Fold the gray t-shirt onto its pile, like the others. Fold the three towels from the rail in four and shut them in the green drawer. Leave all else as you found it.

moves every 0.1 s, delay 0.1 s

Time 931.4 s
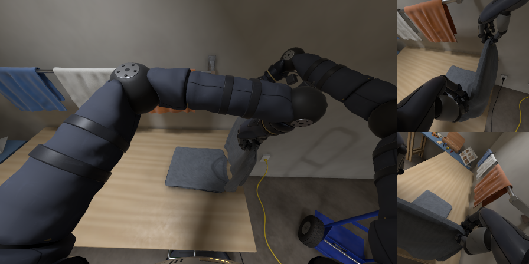C546 R552588373500600500401500517002t520543622i521562625m504558625r488554621l472555610e602544298 L546588319534594499567475430001t515459624i525443626m504441625r488447622l473447610e467533309 E500546

R499499499
hold
hold
hold
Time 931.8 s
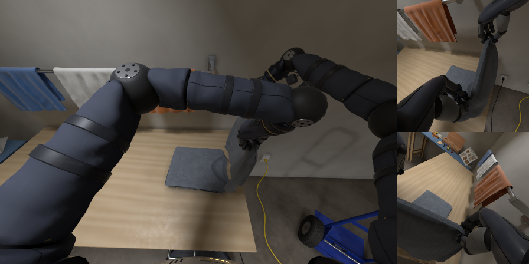C546 R552588373500600500401500516002t520543622i521562625m504558625r488554621l472555610e602545299 L546588319534594499567475430001t515459624i525443626m504441625r488447622l473447610e467533309 E500546

hold
hold
hold
hold
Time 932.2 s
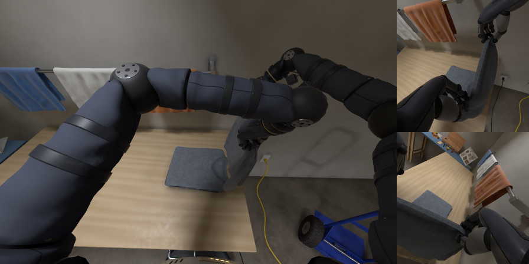C546 R552588373500600500401500516002t520543622i521562625m504558625r488554621l472555610e602545299 L546588319534594499567475430001t515459624i525443626m504441625r488447622l473447610e467533309 E500546

hold
hold
hold
hold
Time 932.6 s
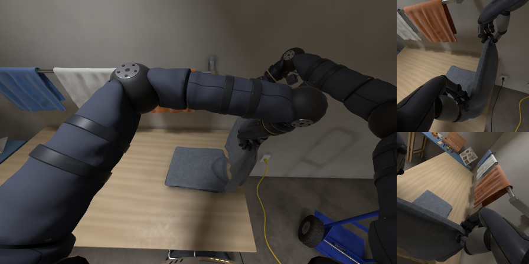C546 R552588373500600500401500516002t520543622i521562625m504558625r488554621l472555610e602545299 L546588319534594499567475430001t515459624i525443626m504441625r488447622l473447610e467533309 E500546

hold
hold
hold
hold
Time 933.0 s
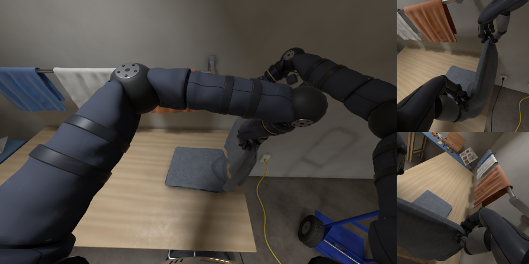C546 R552588373500600500401500516002t520543622i521562625m504558625r488554621l472555610e602545299 L546588319534594499567475430001t515459624i525443626m504441625r488447622l473447610e467533309 E500546

hold
hold
hold
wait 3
Re499499500 Le500501499
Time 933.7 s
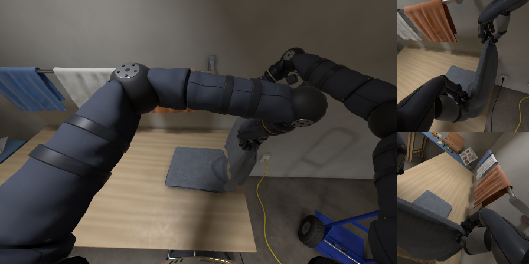C546 R552588373500600500401500516002t520543622i521562625m504558625r488554621l472555610e602545299 L546588319534594499567475430001t515459624i525443626m504441625r488447622l473447610e467533309 E500546

R500499500e498501500 Le500503499
R499498500e498504501 Le500505499
Re498506501 L500498500e500506498
Re497508501 Le500507497
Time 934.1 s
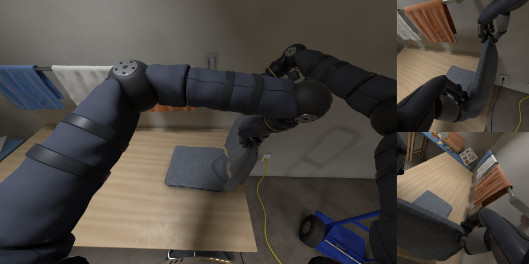C546 R552584373500600500401500516002t520543622i521562625m504558625r488554621l472555610e602542299 L546584320534594499567475430001t515459624i525443626m504441625r488447622l473447610e467531309 E500546

Re497510501 Le500508497
Re497510501 Le500509497
R500498500e496510501 Le500510497
Re496511501 Le500510496
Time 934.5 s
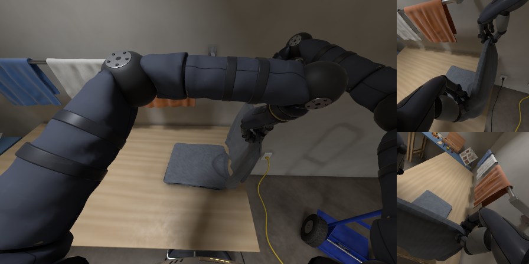C546 R552576373500600500401500516002t520543622i521562625m504558625r488554621l472555610e601538299 L546576319534594499567475430001t515458624i525443626m504441625r488447622l473447610e467526307 E500546

Re495511501 Le500511496
Re494511501 Le500511496
Re494512501 Le501511496
Re494511501 Le501511496
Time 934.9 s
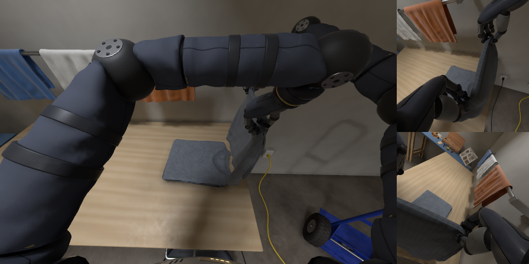C546 R552567373500600500401500516002t520543622i521562625m504558625r488554621l472555610e599534299 L546567320534594499567475430001t515458624i525443626m504441625r488447622l473447610e467522306 E500546

R500500500e494511501 Le501510495
Re494510501 L499500499e501509496
Re495508501 Le501508496
R500500499e495506501 Le501507497
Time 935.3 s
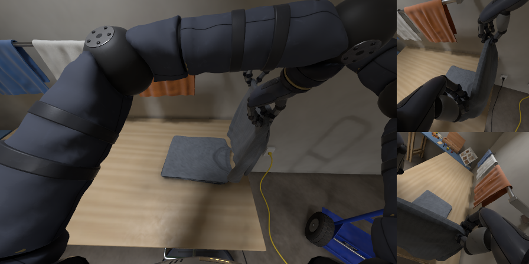C546 R552559373500600500401500516002t520543622i521562625m504558625r488554621l472555610e596531300 L546559319534594499567475430001t515458624i525443626m504441625r488447622l473447610e467518304 E500546

Re496505501 L500501500e501506497
Le501504498
R499500500 L500500499
hold
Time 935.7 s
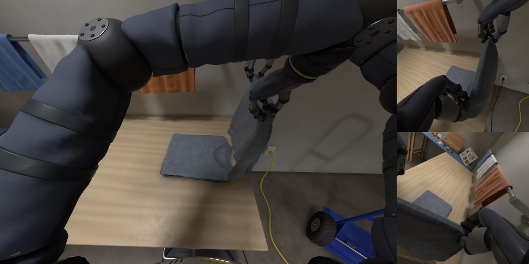C546 R552555373500600500401500516002t520543622i521562625m504558625r488554621l472555610e595529300 L546555320534594499567475430001t515458624i525443626m504441625r488447622l473447610e468517302 E500546

hold
hold
hold
R498506500500501500500 L497505500
R496511500500502500500 L495510500e494499502
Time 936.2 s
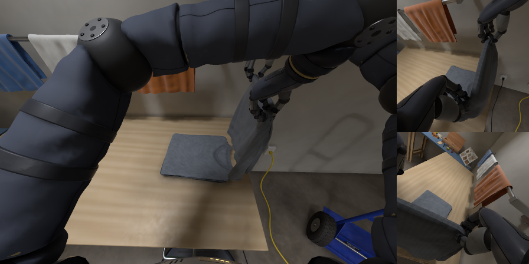C546 R552555373500600500401500516002t520543622i521562625m504558625r488554621l472555610e595529300 L546555320534594499567475430001t515458624i525443626m504441625r488447622l473447610e468517302 E500546

R494513500499502500500 L493513500e492496501
R493512500500502500500 L493512500e492502504
R492512500500502500500 L492512500e493508506
R491512501500502500500 L491513501
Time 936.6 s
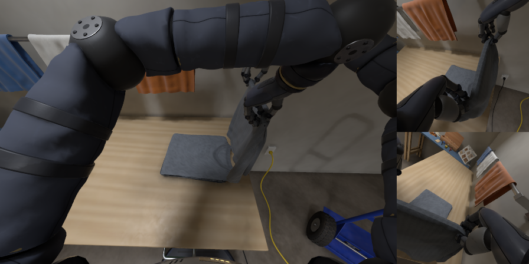C546 R550560373500600500402500519002t520543622i521562625m504558625r488554621l472555610e596531300 L543560320534594499567475430001t515458624i525443626m504441625r488447622l473447610e465517304 E500546

R490513501 L490513501
R489513501500501500500 L489513501500499500500
R488512501 L488513501
R487512501 L487513501
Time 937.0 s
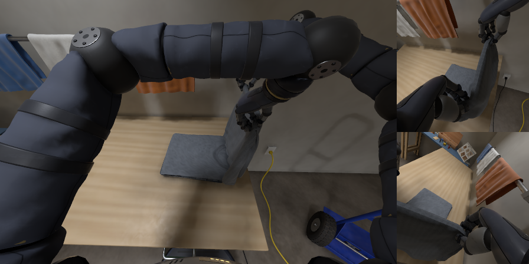C546 R546566374500600500402500521002t520543622i521562625m504558625r488554621l472555610e596534300 L539566320534594499567475430001t515458624i525443626m504441625r488447622l473447610e460520306 E500546

R486513501 L486513501
R485513501 L485513501
R484513501 L485513501
R484514501501500500500 L485514501
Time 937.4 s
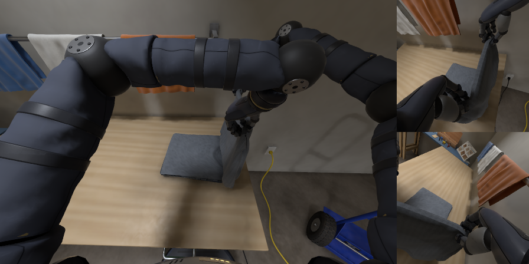C546 R540571374500600500402500522002t520543622i521562625m504558625r488554621l472555610e595536302 L533572321534594500567475430001t515458624i525443626m504441625r488447622l473447610e455523309 E500546

R485514501502500500500 L484514501
R485514501e496502503 L483514502
R484515501501500500500 L484515501
R483515502502500500500 L484515501
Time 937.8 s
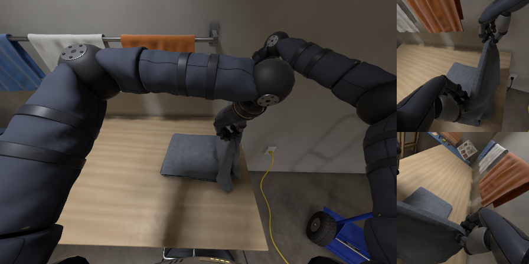C546 R533578375500600501402500522002t520543622i521562625m504558625r488554621l472555610e593538303 L526578322534594500567475430001t515458624i525443626m504441625r488447622l473447610e448526311 E500546

R483516501 L483516502
R483515501502500500500 L482516502
R483516502 L482515501
R482516501501500500500 L482516501e483505501
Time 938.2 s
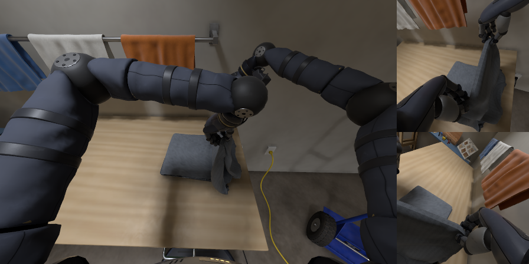C546 R526585376500600504402500522002t520543622i521562625m504558625r488554621l472555610e591541305 L519585322534594500567475430001t515458624i525443626m504441625r488447622l473447610e441530313 E500546

R482516501502500500500 L482516502
R481517501502500499500 L482516502
R481517502502500499500e488502506 L482517501
R482516502502501499500 L481517502500500499500
